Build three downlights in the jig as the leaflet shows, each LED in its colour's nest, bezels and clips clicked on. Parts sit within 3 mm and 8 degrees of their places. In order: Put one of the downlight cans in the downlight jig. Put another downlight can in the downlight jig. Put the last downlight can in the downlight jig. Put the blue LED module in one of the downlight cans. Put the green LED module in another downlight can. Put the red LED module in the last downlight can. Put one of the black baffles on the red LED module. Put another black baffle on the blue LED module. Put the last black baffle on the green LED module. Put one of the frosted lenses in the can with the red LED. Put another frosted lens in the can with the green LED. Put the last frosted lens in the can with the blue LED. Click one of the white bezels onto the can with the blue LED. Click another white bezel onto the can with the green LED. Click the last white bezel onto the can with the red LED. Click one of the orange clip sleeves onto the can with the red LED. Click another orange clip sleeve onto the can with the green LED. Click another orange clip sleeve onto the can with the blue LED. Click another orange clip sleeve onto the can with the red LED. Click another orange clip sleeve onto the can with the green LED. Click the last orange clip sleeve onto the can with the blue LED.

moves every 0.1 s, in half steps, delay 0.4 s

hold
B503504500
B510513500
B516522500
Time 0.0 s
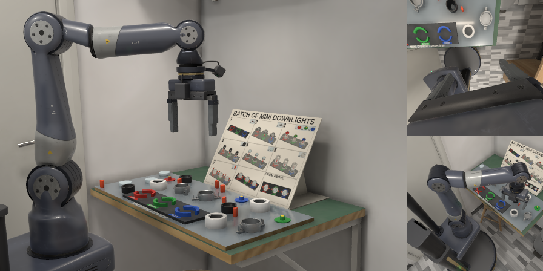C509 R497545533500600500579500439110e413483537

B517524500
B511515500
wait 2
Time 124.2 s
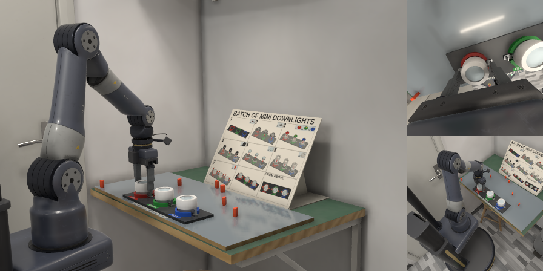C509 R454603622500600500560500420070e421487570

R482456515500498500500
R463462530500496500500
R440478551500494500500
R422490567500494500500
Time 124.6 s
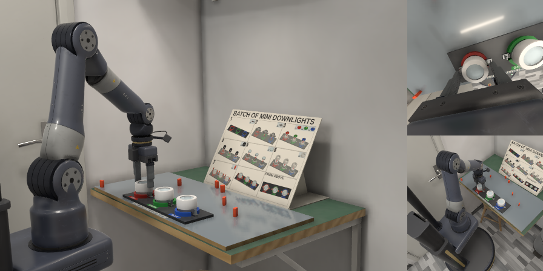C509 R454598623500600500560500420068e419486567

R415498572499492502500
R412500573501492503500
R412502573502492501500
R412506573502492501500
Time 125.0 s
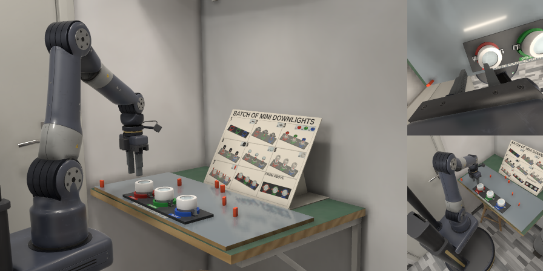C509 R442593633501600500563499422032e415486569

R417516571500492500500
R426526564500492500500
R449534543
R475536520501498503500
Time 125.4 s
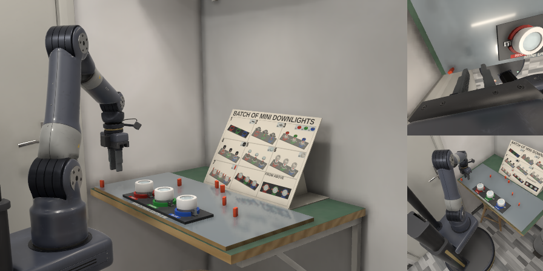C509 R423593649500600500568500426030e412489578

R492524507
R498508499502498501500
hold
R501498498
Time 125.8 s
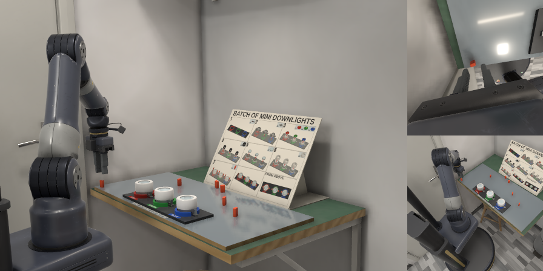C509 R411600659500600499570499429030e408493589

R501502498
R503516499500490500500
R504530497500482500500
R502534496
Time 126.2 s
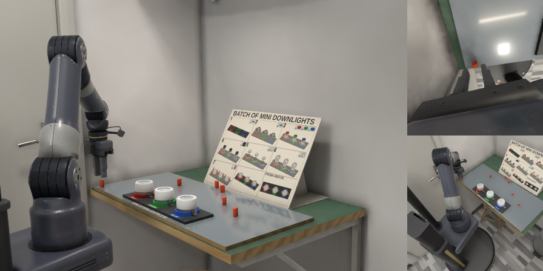C509 R411601659500600500571500430030e408494590

R502530496500496500500
R501516498
hold
hold
